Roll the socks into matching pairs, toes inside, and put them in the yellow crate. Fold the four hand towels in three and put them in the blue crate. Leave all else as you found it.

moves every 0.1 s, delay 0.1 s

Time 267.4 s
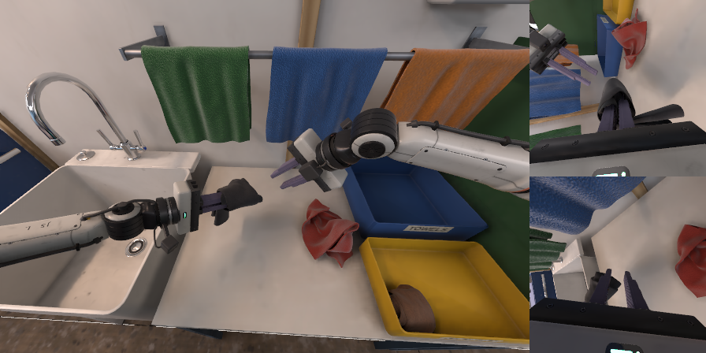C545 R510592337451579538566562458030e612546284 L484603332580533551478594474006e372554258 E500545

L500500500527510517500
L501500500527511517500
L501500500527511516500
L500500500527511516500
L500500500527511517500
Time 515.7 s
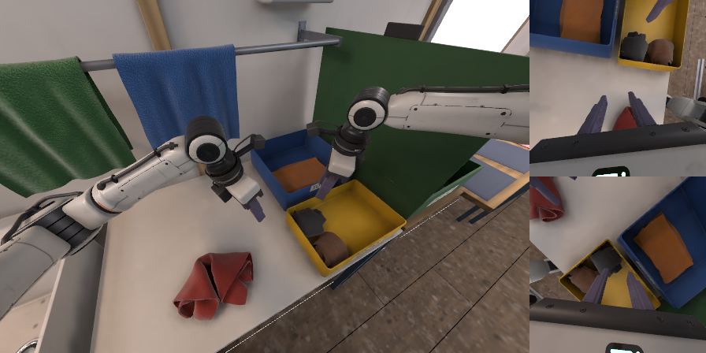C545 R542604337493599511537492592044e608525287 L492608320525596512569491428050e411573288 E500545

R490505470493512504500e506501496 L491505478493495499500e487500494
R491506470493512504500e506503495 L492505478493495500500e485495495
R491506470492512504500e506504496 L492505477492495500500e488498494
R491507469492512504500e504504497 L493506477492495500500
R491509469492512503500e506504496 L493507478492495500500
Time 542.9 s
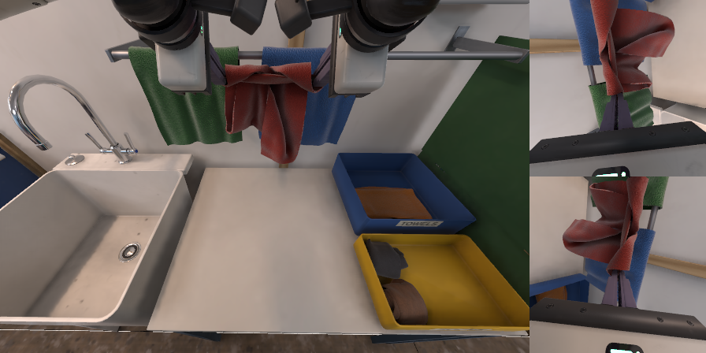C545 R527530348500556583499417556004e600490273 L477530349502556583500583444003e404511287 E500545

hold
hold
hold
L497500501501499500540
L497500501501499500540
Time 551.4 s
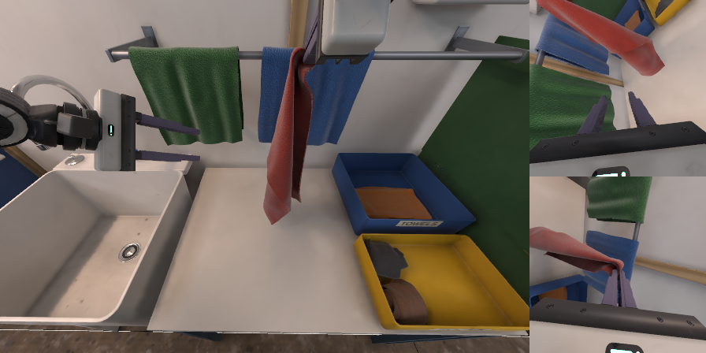C545 R520519342500555583499417555004e593483270 L460564338562555556500571430050e367540247 E500545

hold
hold
hold
hold
hold
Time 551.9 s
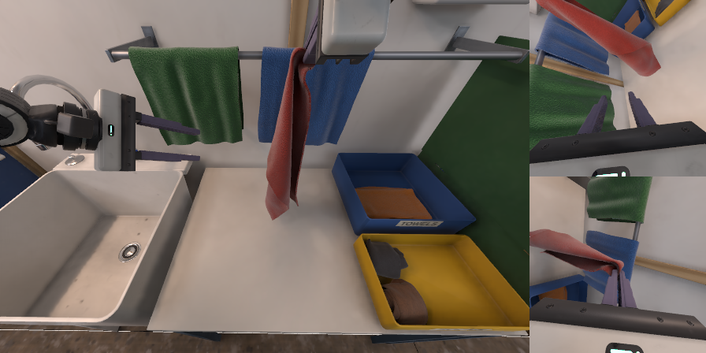C545 R520519342500555583499417555004e593483270 L460564338562555556500571430050e367540247 E500545

hold
hold
hold
hold
hold
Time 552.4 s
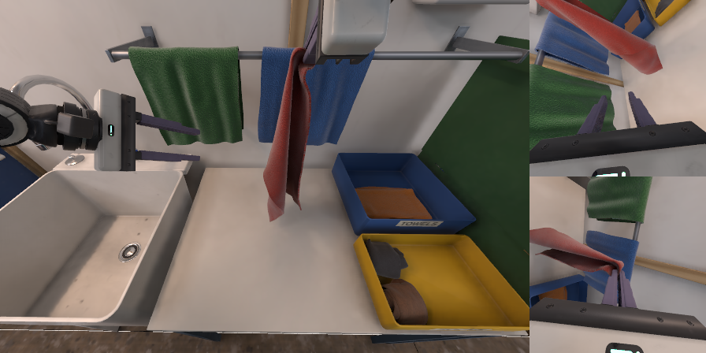C545 R520519342500555583499417555004e593483270 L460564338562555556500571430050e367540247 E500545

hold
hold
hold
hold
hold
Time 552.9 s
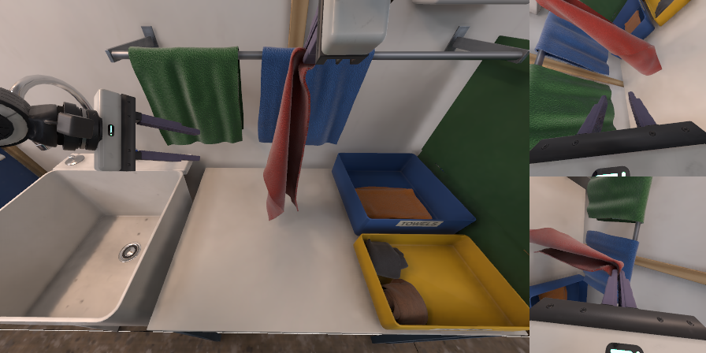C545 R520519342500555583499417555004e593483270 L460564338562555556500571430050e367540247 E500545

hold
hold
hold
hold
hold
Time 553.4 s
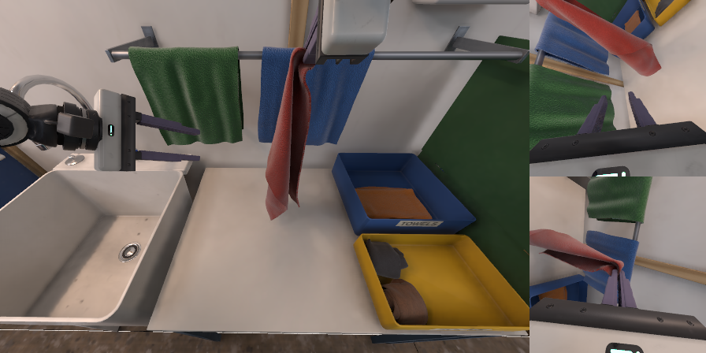C545 R520519342500555583499417555004e593483270 L460564338562555556500571430050e367540247 E500545

hold
hold
hold
hold
hold
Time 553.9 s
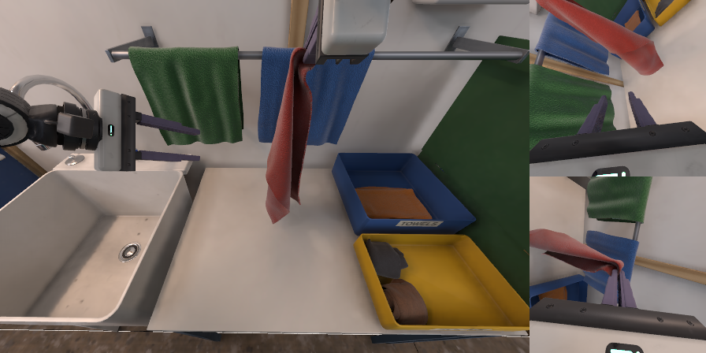C545 R520519342500555583499417555004e593483270 L460564338562555556500571430050e367540247 E500545

hold
hold
hold
hold
hold
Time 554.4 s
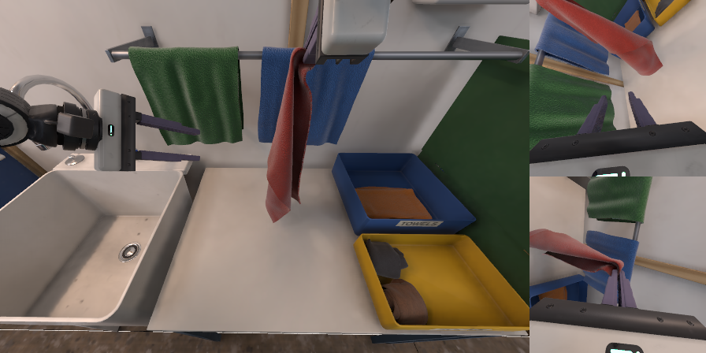C545 R520519342500555583499417555004e593483270 L460564338562555556500571430050e367540247 E500545

hold
hold
hold
hold
hold
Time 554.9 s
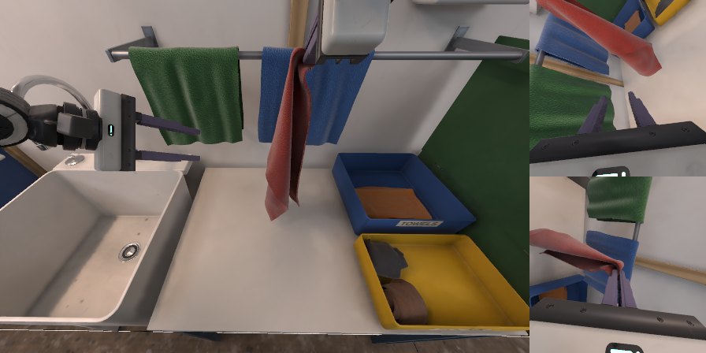C545 R520519342500555583499417555004e593483270 L460564338562555556500571430050e367540247 E500545

hold
hold
hold
hold
hold
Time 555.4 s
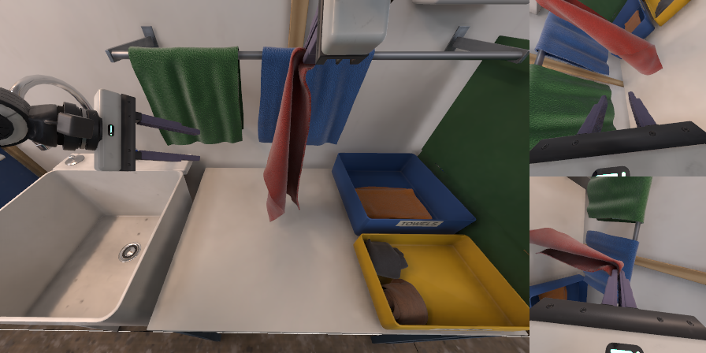C545 R520519342500555583499417555004e593483270 L460564338562555556500571430050e367540247 E500545

hold
hold
hold
R500500498500494501500 L501501498497501498510
R500500495499488501500 L502501496494502496500
R500500494499485500500 L503500496494502495500
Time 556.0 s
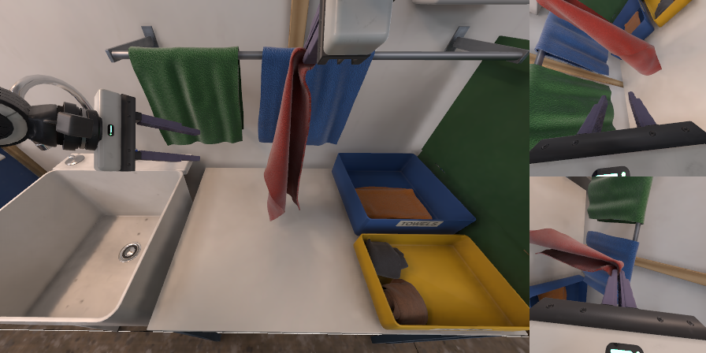C545 R520519342499556583499417556004e595484270 L460564338563555555500571429050e367540247 E500545

R500499495500484500500 L503501496494502495500
R499500495499484500500 L502501496494502495500
R499500495499484500500 L503501496494503496500
R500500495500484500500 L503501496494502496500
R500499495500485500500 L503501496494502495500
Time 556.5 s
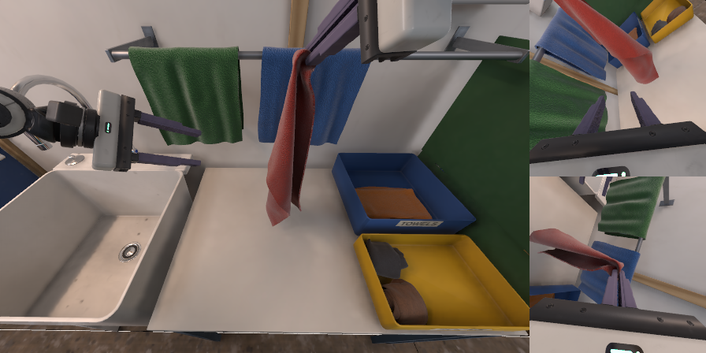C545 R520519338473557577482418554004e609494268 L461564336571555545503561421060e367541248 E500545

R499500494499485499500e515514494 L502500496493502495500
R499500494499484499500e513513494 L502500496493502495500e501499502
R500500495499484499500 L502501496494502495500
R500500495499484500500 L502501496494502495500
R499500495500484500500 L502501496494502495500
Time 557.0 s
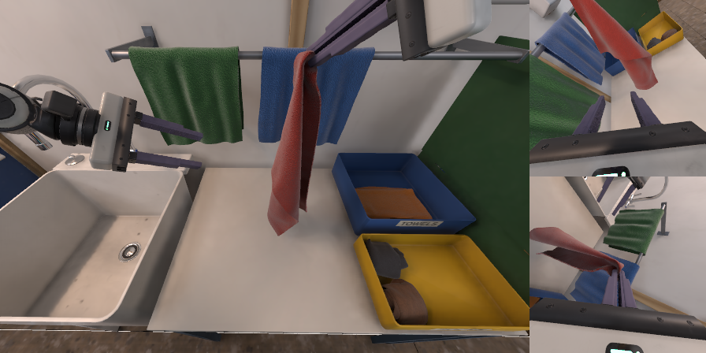C545 R520519335452559565465419547004e618502265 L463565333577553535506550414060e367541249 E500545

R499500495500485499500 L503501497494502495500
R499499495500485499500 L503501497494503495500
R499500494499484499500 L502501496494503496500
R500500495499484499500 L502501496494502496500
R500500495500484499500 L503500496494502495500
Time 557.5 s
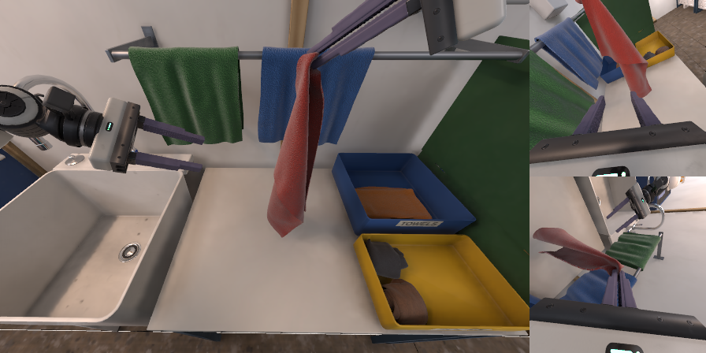C545 R519519333437560550453420537004e622510266 L464565332583549526506540408060e368543251 E500545

R500500494500484499500 L503500496494502495500
R500501494500484499500e498505506 L502501496494502495500
R499500495500485499500 L502501496494502495500
R499500495500485499500 L502500496494502495500
R499501495500484499500 L503501496494502495500
